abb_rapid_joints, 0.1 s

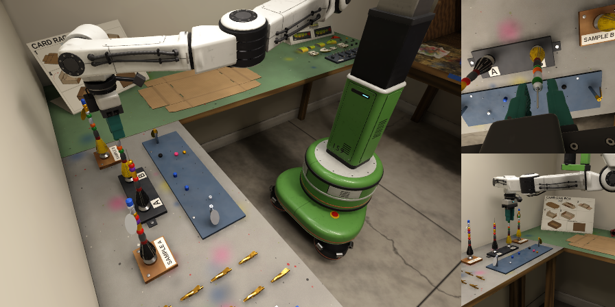R joints -21 82 86 50 -81 -88 -29, 961 -88 1018, 0 0 -100, -1 -100 0, 25. Torso joints 508. Base. Camera 1029 573 1447, -42 -63 -65, -84 55 0
MoveAbsJ [-20.9,82.1,86.2,50.2,-81.3,-87.9,-28.8], vmax, fine, tool0;
g_MoveTo 25.0;
Set_torso [508.0];
Set_base [0.0,0.0,0.0];

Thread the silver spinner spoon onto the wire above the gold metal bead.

MoveAbsJ [-22.6,82.8,87.9,54.2,-82.8,-87.5,-31.1], vmax, fine, tool0;
Set_torso [507.0];
Set_base [-0.1,0.1,0.0];
